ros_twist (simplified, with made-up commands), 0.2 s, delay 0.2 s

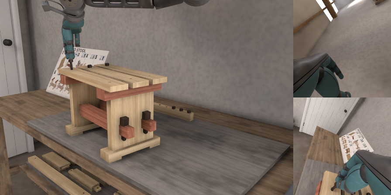R 91 91 304, 3 0 -100, 95 31 3, 0, tips 15 41 124, 24 50 125, 7 50 125, -10 40 65. L 391 -264 987, 69 -72 0, 64 61 -47, 22, tips 16 -21 124, 15 -72 125, 7 -43 74, -10 -40 66. Base. Camera -875 -135 422, 96 -4 -27, -4 -100 0

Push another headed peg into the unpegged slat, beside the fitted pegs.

right_twist: {linear: {x: 0.000, y: -0.002, z: -0.024}, angular: {x: 0.00, y: 0.00, z: 0.00}}
right_gripper: {position: 0.000}
right_thumb: {thumb_x: 0.004, thumb_y: 0.038, thumb_z: -0.016}
right_index: {index_x: -0.005, index_y: -0.022, index_z: -0.006}
right_middle: {middle_x: 0.002, middle_y: -0.024, middle_z: -0.013}
right_ring: {ring_x: 0.000, ring_y: 0.000, ring_z: -0.007}
left_twist: {linear: {x: 0.000, y: 0.000, z: 0.000}, angular: {x: 0.00, y: 0.00, z: 0.00}}
left_gripper: {position: 0.022}
left_thumb: {thumb_x: 0.000, thumb_y: 0.000, thumb_z: 0.000}
left_index: {index_x: 0.000, index_y: 0.000, index_z: 0.000}
left_middle: {middle_x: 0.000, middle_y: 0.000, middle_z: 0.000}
left_ring: {ring_x: 0.000, ring_y: 0.000, ring_z: 0.000}
cmd_vel: {linear: {x: 0.000, y: 0.000}, angular: {z: 0.00}}
